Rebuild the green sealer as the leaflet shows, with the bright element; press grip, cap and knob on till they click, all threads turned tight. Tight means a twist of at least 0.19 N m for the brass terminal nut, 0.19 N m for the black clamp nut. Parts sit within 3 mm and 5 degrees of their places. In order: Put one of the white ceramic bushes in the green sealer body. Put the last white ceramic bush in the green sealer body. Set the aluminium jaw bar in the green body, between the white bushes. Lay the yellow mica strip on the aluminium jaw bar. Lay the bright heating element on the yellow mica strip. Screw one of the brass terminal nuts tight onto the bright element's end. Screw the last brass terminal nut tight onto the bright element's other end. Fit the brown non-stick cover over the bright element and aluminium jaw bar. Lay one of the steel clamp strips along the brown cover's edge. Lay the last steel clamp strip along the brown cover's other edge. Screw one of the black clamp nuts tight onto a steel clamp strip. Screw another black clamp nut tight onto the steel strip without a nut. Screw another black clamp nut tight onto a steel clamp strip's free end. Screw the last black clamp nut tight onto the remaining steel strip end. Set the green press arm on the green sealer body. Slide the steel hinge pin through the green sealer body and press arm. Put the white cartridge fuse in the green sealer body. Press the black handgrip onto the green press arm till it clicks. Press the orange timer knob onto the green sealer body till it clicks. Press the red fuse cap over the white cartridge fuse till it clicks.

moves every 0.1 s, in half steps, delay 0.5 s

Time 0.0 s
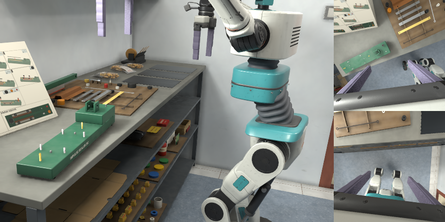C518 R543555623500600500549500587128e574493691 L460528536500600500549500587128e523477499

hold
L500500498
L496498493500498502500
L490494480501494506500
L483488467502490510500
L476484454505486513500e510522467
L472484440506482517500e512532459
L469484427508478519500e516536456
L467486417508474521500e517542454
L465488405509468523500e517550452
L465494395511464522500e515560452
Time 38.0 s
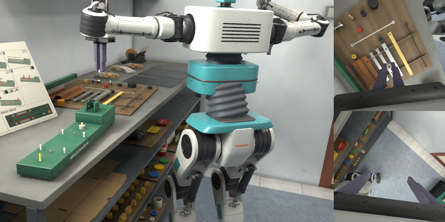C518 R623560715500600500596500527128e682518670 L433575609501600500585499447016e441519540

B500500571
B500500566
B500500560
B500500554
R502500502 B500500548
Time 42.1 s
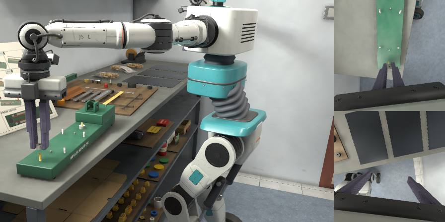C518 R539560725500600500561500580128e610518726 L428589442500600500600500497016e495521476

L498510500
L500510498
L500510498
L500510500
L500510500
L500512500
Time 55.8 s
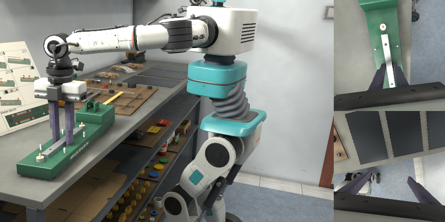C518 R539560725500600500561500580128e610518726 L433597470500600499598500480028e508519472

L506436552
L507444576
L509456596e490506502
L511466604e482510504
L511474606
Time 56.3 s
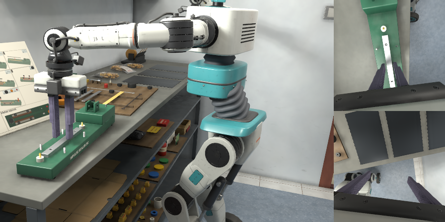C518 R539560725500600500561500580128e609518726 L433592471500600499598500480028e508519472

L512482608
L510488610
L510492610
L512496610502502500500
L512500610
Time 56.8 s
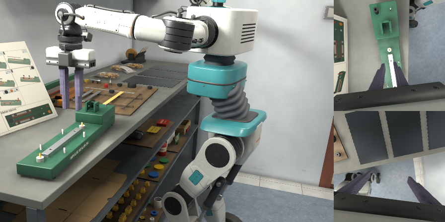C518 R539560725500600500561500580128e609518726 L436578493500600499598500480028e507519472

L512502610
L512504610
L512506610
L512510608
L512512608e427510562
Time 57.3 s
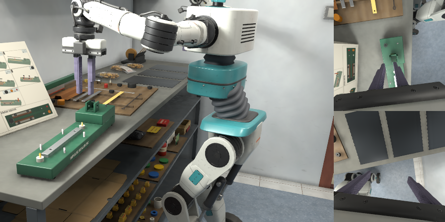C518 R539560725500600500561500580128e609518726 L438574522500600499598500480028e496520476

L512516608e430506567
L510518608
L509522606502502500500
L511528606
L511536604
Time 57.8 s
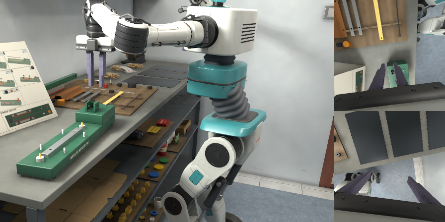C518 R539560725500600500561500580128e609518726 L442576552500600499598500480028e476523488

L512542598
L509546584
L507550564
L504548540
L502540520
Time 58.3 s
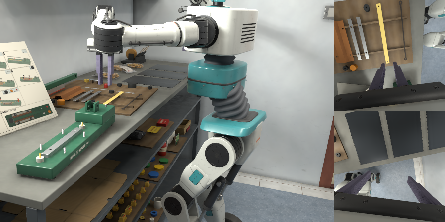C518 R539560725500600500561500580128e609518726 L445581582500600499598499479028e458527510

L500526508
L500514502
L500506500
hold
hold
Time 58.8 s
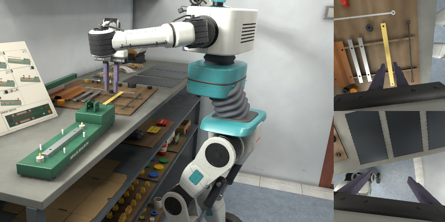C518 R539560725500600500561500580128e609518726 L447594602501600499598499479028e451533528

L500508498
L500518498
L500520500
L500514500
L500508500
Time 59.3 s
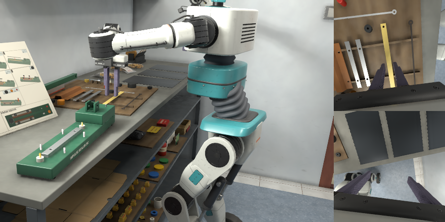C518 R539560725500600500561500580128e609518726 L447598603500600500598500479028e451535528

L500506500
hold
hold
L500500500500500500472
hold
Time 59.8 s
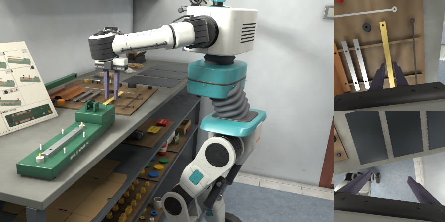C518 R539560725500600500561500580128e610518726 L447602603500600500598500479028e452537528

hold
hold
hold
hold
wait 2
L499478496e498482498
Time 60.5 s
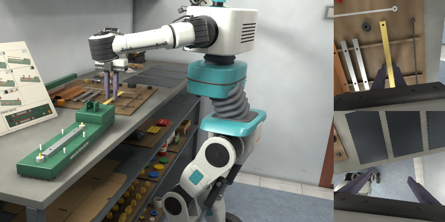C518 R539560725500600500561500580128e610518726 L447602603500600500598500479018e452537528

L498456490
L496442468
L495440446
L492442422
L490446408
L490452400
L489460396
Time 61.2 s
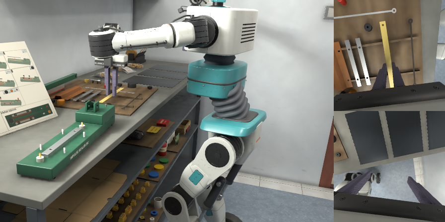C518 R539560725500600500561500580128e609518726 L447596601500600500598500479017e451534527

L489466394
L488468392
L488472392
L488476392
L488478390
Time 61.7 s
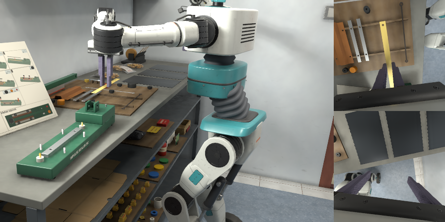C518 R539560725500600500561500580128e610518726 L444581578500600501598500479017e459527508

L488482390
L488486390498498500500
L488488390e564494465
L488490388e558498472
L488494388e554500477
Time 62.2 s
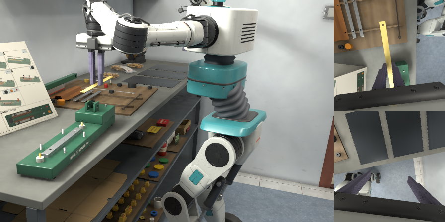C518 R539560725500600500561500580128e610518726 L441573548500600500598500479017e477523487

L488498388
L488502388
L488508390
L488514390
L486524393
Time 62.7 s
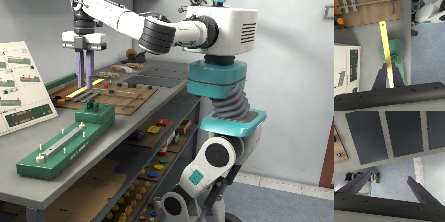C518 R539560725500600500561500580128e609518726 L438570518500600500598500479017e496520476

L487534396
L488548413e508504498
L492558432498498500500e504506499
L496556458e502504500
L496548480e502502500
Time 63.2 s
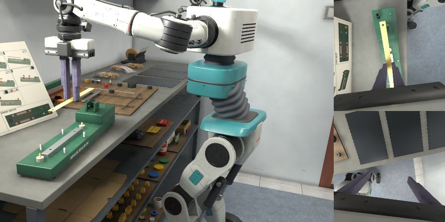C518 R539560725500600500561500580128e610518726 L435572487501600500598500479017e506519472

L498532492
L498518498
hold
L500502502
hold
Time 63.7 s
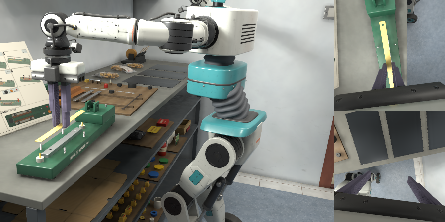C518 R538560725500600500561500580128e609518726 L433586469501600500598499480017e508519472

hold
L500502500
L500506500
L500508500
L500508502
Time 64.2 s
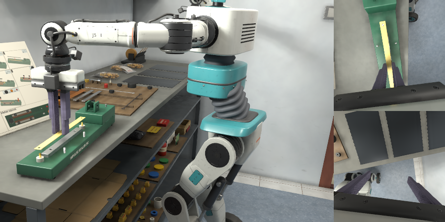C518 R539560725500600500561500580128e609518726 L433589468501600500598499480017e508520472

L500510502
L500510500
L500510500
L500512500
L500512500
L500510500
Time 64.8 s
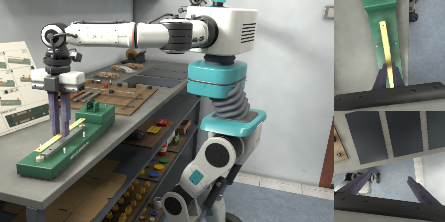C518 R539560725500600500561500580128e609518726 L433591468501600500598499480017e508520472

L500508500
hold
L500502500
hold
hold
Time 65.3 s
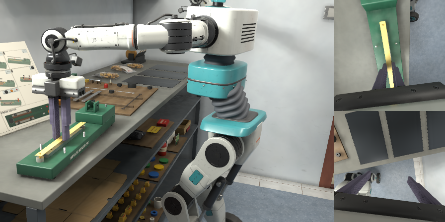C518 R539560725500600500561500580128e609518726 L433594468501600500598499480017e507520472

L500500500500500500510
L500500500500500500509
hold
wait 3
L500490502
L501472504500496500500
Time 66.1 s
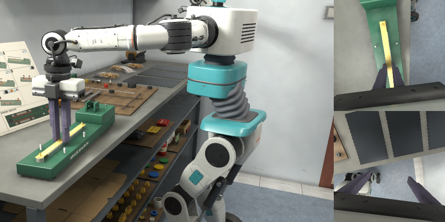C518 R539560725500600500561500580128e609518726 L433595468501600500598499480017e507520472

L503456516500488500500
L508448539500480500500
L511448563500476500500
L515456583500474500500
L515464595500474498490e494504501
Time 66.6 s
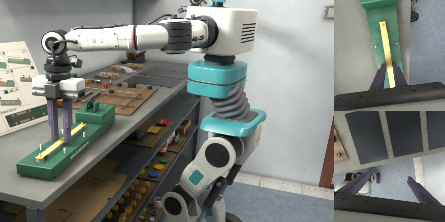C518 R539560725500600500561500580128e609518726 L433594469501600500598499480026e507520472

L516472601502476498500e486506503
L517480605502476500500e482506504
L517484605502476500500
L517488605502476500500
L517490607502476498500
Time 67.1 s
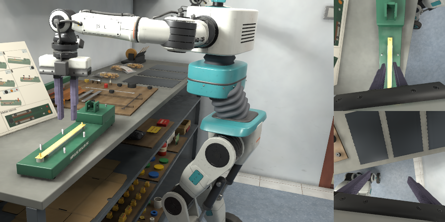C518 R539560725500600500561500580128e609518726 L435581482500600499600500498026e510518472

L517492607502478498500
L515494605502478500500
L517496605502478500500
L517498605502478500500
L517500607502478500500
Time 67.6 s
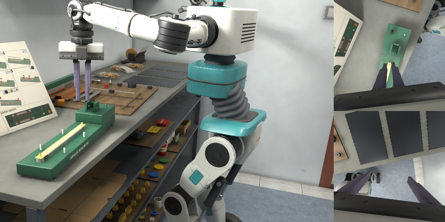C518 R539560725500600500561500580128e610518726 L440576510500600499598501521016e504519473

L517502607502478500500
L517504605502478500500
L517504605502478500500
L517506605502478500500e427506574
L515508605502478500500e432500579
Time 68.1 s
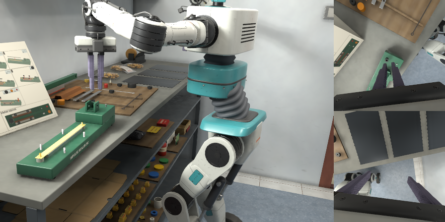C518 R539560725500600500561500580128e610518726 L444574538500600499591500541016e488521480

L515508605502478500500
L517510605502478500500
L517512603502478500500
L517514603500478500500
L517516605500478500500
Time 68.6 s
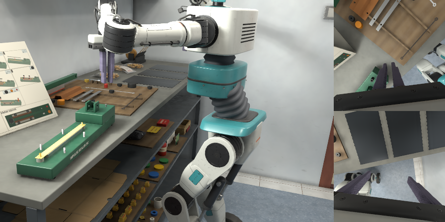C518 R538560725500600500561500580128e610517726 L449575567500600499581500559016e467524497

L517518605502478500500
L516520601502476502500
L516524601502476502500
L516528601502476500500e499504596
L516534599502476500500
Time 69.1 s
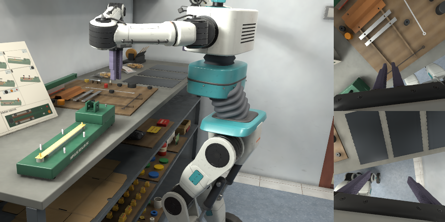C518 R539560725500600500561500580128e609518726 L453578596500600499566500575016e452526523

L515538593502474502500
L512544581502474502500
L508548562502478502500
L504546540502482502500
L502538520502488502500
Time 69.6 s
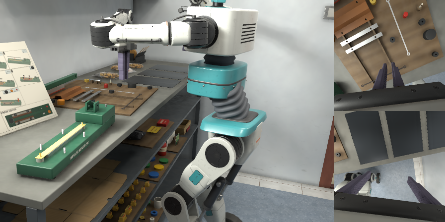C518 R539560725500600500561500580128e609518726 L458584624501600499548501588016e448528551

L499524506502494500500
L498512502
hold
hold
hold
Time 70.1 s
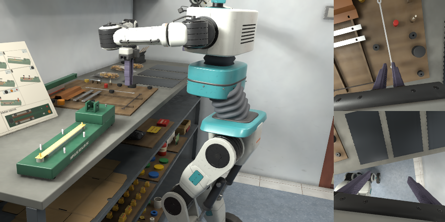C518 R539560725500600500561500580128e609518726 L461596644500600499528501596016e452533570

L502514500
L502526502
L502524500
L500516500
L500510500
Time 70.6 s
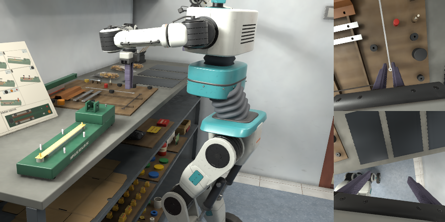C518 R539560725500600500561500580128e609518726 L461600645500600500525500597016e452535570

L500506500
L500504500
L500504500500500500493
hold
hold
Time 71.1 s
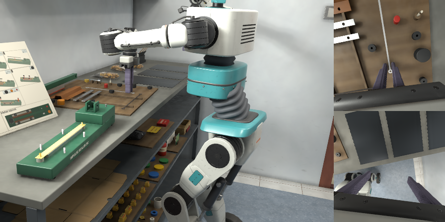C518 R539560725500600500561500580128e609518726 L461604645500600500525500597016e453538570

hold
L502504500
L515504495
L529504492500500500500
L535504491
L535504491
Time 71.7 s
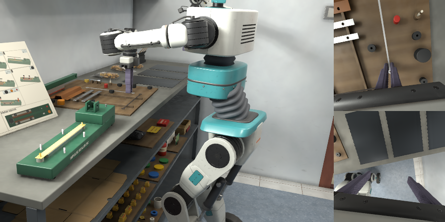C518 R539560725500600500561500580128e609518726 L461605645500600500525500597008e453538570

L533504489
L533504489e499496496
L535504491e500496498
L533504491e502504502
L527504493
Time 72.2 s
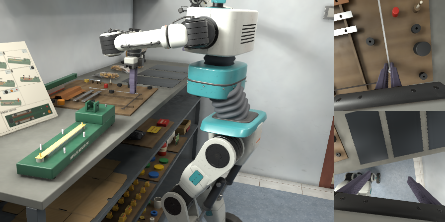C518 R539560725500600500561500580128e609518726 L467605643500600500526500597008e453539570

L525504493
L527504493
L531504492
L533504491
L535504491
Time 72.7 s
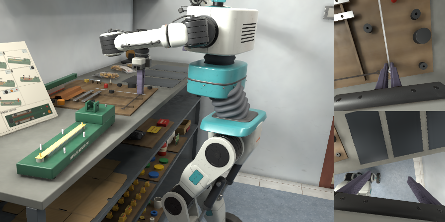C518 R539560725500600500561500580128e610518726 L476605641500600500526500597008e453539569

L533504491
L533504491
L535504491
L531504492
L521504494
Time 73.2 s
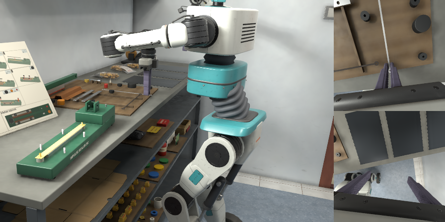C518 R539560725500600500561500580128e610518726 L484605639500600500525500597008e453540570

hold
hold
L498500502500500500492
hold
L500500500
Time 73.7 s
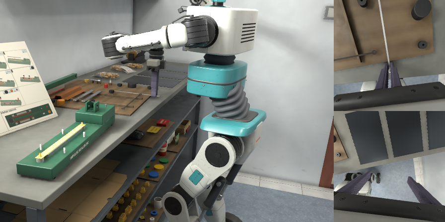C518 R539560725500600500561500580128e610518726 L492605636500600500526500597008e454541572

hold
hold
hold
L498484498500504500500
L495470495500510500500
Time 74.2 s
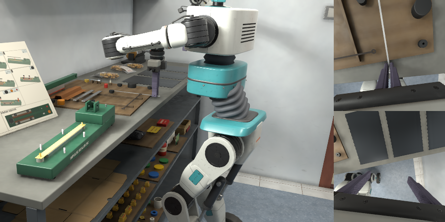C518 R539560725500600500561500580128e610518726 L493605637500600500525500597004e454542572

L487464486500520500500
L478468474500528500500
L466470462500534500500
L458476451498538500500
L450480447498538500500e482476430
L450482443498538500500
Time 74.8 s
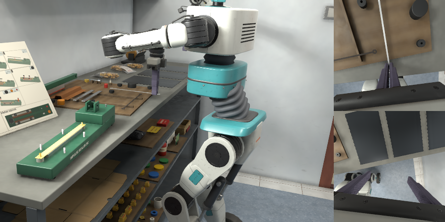C518 R539560725500600500561500580128e610517726 L492602636500600500529500596004e454540572

L447486441500538500500
L445488440500538500500
L447492437498538500500
L445494438498538500500
L445496438498538500500
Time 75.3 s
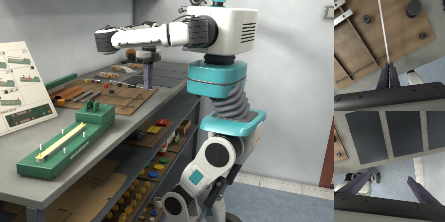C518 R539560725500600500561500580128e610518726 L482595625500600501558500582004e449534558

L445498438498540500500
L445500440500540502500
L445502440500538502500
L447506439498538500500
L447508441498538500500e522488449
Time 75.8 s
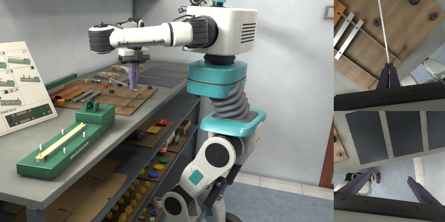C518 R539560725500600500561500580128e610518726 L468591608500600501583500556004e449531536

L450510445500538500500
L453512448500538502500
L460518455498536502500
L469520466498532500500
L479520478500526500500
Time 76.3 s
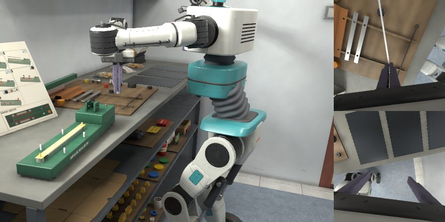C518 R539560725500600500561500580128e610518726 L453592592500600500598500522004e455530516

L487518486500520502500
L494516493500510502500
L500512498500504500500
L500506500
L500502502
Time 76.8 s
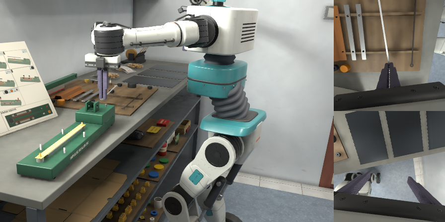C518 R539560725500600500561500580128e610517726 L441596579500600500599500488004e460529506

hold
hold
L500508500
L500514500
L498514500
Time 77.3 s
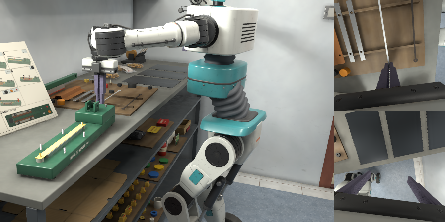C518 R539560725500600500561500580128e610517726 L440600577500600500598500478004e461530505

L500508502
L500504500
L500502500
hold
hold
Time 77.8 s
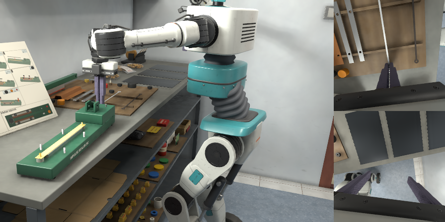C518 R539560725500600500561500580128e610517726 L440602577500600500598500479004e461530505

L500500500500500500512
hold
hold
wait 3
L500496500
L501482504
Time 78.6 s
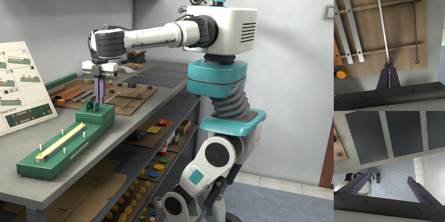C518 R539560725500600500561500580128e610517726 L440603577500600500598500479004e461531505

L503470514
L510468539
L514474560500500500503
L517484572
L517492572e470496563
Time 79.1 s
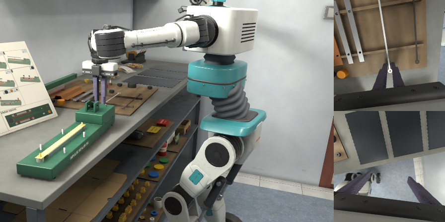C518 R539560725500600500561500580128e610517726 L440602577500600500598500479016e461531505

L512502561e477496556
L509508543e486506542
L504512522
L504512507
L500508502
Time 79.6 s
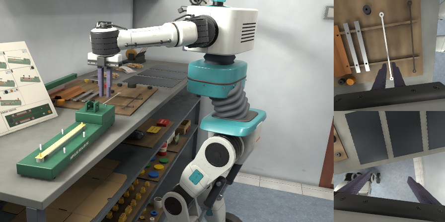C518 R539560725500600500561500580128e610517726 L443595591500600500598500478019e456531515

hold
hold
L500500498
L500502498
L500512498
